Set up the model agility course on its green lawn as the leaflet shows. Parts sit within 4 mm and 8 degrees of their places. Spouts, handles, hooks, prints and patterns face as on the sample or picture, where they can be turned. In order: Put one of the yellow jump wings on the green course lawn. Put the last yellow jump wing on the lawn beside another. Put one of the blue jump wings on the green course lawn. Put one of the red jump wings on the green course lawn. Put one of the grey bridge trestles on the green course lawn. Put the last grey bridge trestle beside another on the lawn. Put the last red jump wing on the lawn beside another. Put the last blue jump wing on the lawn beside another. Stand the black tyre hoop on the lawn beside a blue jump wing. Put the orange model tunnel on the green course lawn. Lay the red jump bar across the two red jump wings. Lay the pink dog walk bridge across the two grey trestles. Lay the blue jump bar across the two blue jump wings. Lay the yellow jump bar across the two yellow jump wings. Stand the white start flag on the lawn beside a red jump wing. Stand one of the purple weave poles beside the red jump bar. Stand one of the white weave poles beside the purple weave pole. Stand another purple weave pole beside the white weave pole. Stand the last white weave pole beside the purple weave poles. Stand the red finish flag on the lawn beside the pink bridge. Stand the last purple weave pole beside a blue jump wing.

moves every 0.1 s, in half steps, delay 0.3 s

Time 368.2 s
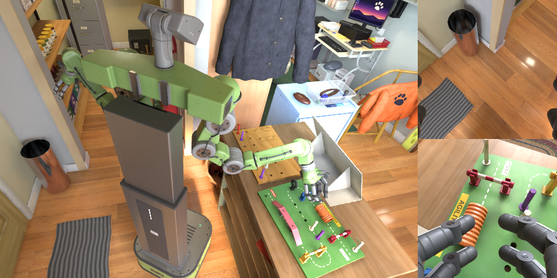C545 R640737403543575450424500435023t518481646i518519646m482519647r482481647e540713431 L326697534459587528557500582126t518574647i518426647m482426647r482574647e401694487

R485504609505486505500
R479504608505486505500
R475504607505486505500
R471504607507486505500
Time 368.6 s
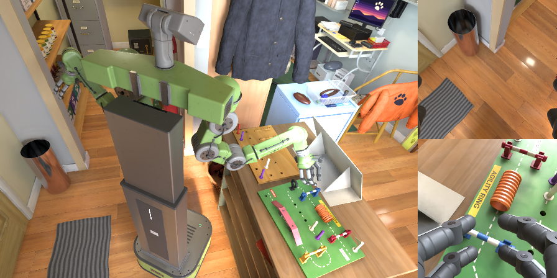C545 R640738427545578456431499428021t518481646i518518646m482519647r482482647e541712435 L327697534459587528557500582126t518574647i518426647m482426647r482574647e401694487

R467504604507486507500
R461504603505484507500
R454502600505484507500
R446504595505486507500
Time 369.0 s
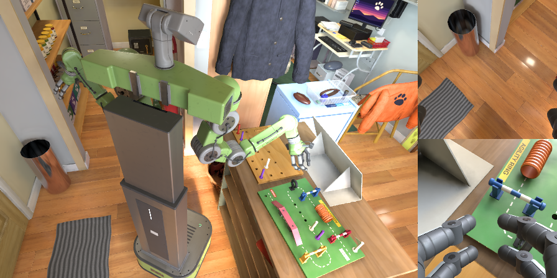C545 R635739450547580463438500421021t518481646i518518646m482519647r482482647e540711440 L326697534459587528557500582126t518574647i518426647m482426647r482574647e401694487

R441504592505486507500
R437504589505486505500
R433504589505486507500
R430504584503486507500
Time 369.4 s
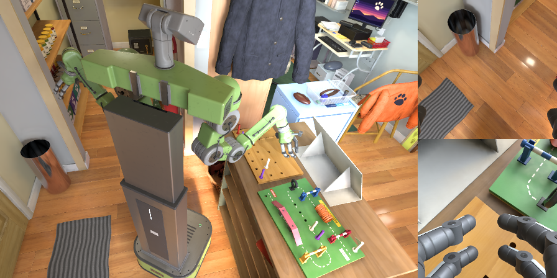C545 R626740472546584471447499415021t518481646i518518646m482519647r482482647e539710445 L326697534459587528557500582126t518574647i518426647m482426647r482574647e401694487

R427504579503486507500
R421504574505486507500
R418502572505486507500
R412502567503486507500
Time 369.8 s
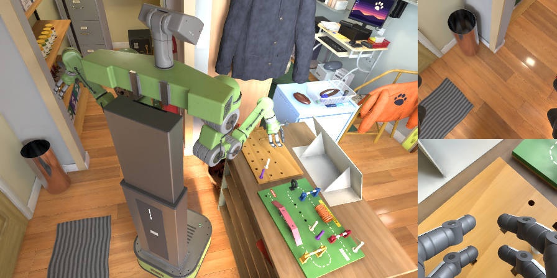C545 R611741491546586477456499410021t518481646i518518646m482519647r482482647e536709449 L326697534459587528557500582126t518574647i518426647m482426647r482574647e401694487

R411504565503488507500
R411504563503488507500
R413504565503488507500
R427512553503490507500
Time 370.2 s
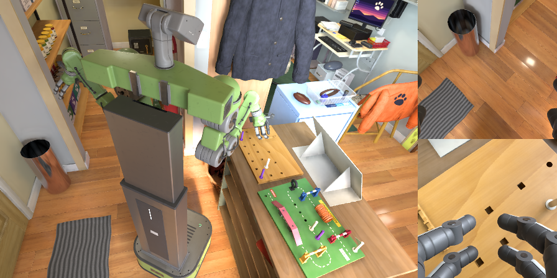C545 R594741507544588483466500406021t518481646i518518646m482519647r482482647e531708452 L326697534459587528557500582126t518574647i518426647m482426647r482574647e401694487

R452528535503492505500
R475530516501496504500
R491516505
hold
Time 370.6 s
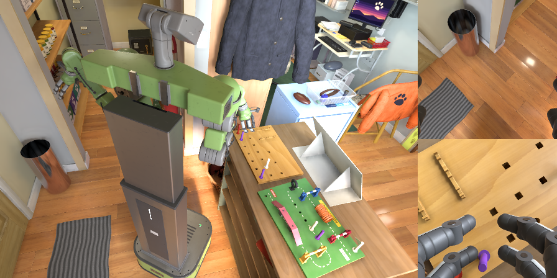C545 R576743521542590488473500404021t518481646i518518646m482519647r482482647e528707457 L326697534459587528557500582126t518574647i518426647m482426647r482574647e401694487

hold
hold
R501510496
R501522496
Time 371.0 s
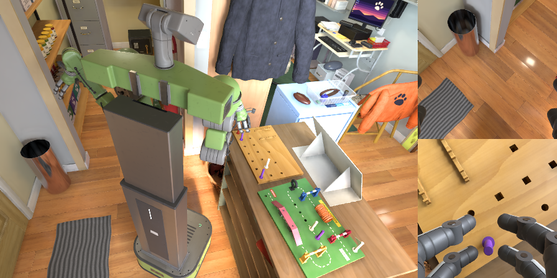C545 R572747523541591489475500403021t518481646i518518646m482519647r482482647e527708458 L326697534459587528557500582126t518574647i518426647m482426647r482574647e401694487

R503528496
R502524498
R500514498
hold
